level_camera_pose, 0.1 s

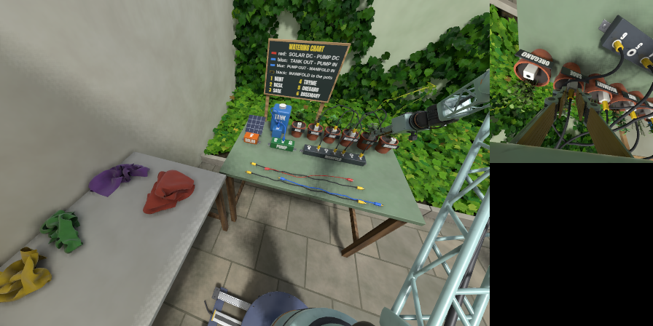R 843 626 846, 0 77 63, -100 0 -1, 26. Base. Camera 782, 0 73 69, 100 0 0
R711657462500577563400500499026 B500500500

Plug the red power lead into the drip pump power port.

R711648457500578563400499501026
